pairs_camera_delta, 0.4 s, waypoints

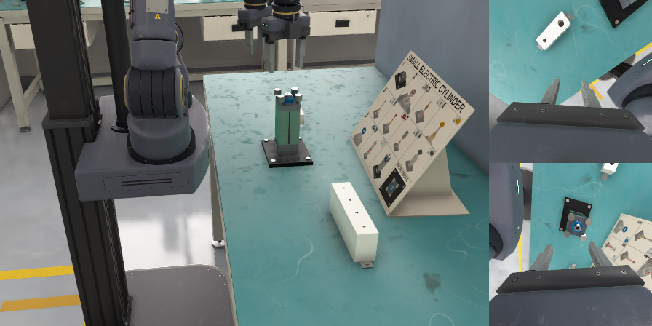R 101 -244 1312, 2 88 48, 90 -22 38, 70. L 33 -346 1585, 1 88 48, -62 38 -68, 43. Base. Camera 680, -1 -88 -48

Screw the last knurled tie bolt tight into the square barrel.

R: position x=-32 y=-11 z=-10 rotation rx=-0.1 ry=-4.7 rz=-2.6 | L: position x=+0 y=+0 z=+0 rotation rx=+0.1 ry=+0.0 rz=+0.0 | base forward=+0 left=+0 turn_left=+0.0
